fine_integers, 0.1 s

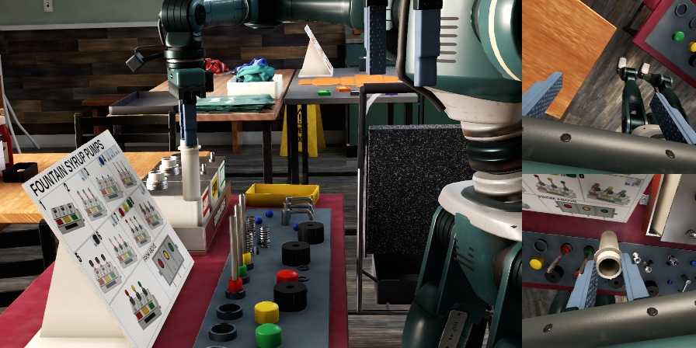R 445 -249 246, 0 0 -100, -1 -100 0, 29. L 321 340 410, 0 0 -100, 0 -100 0, 110. Base. Camera 679 1116 499, -25 -94 -23, -96 26 -3
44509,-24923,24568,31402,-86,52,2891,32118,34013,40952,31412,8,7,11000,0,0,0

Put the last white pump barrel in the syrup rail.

43803,-30055,25568,31330,188,-27,46,32111,34035,40957,31418,10,6,11000,-19,-14,-1
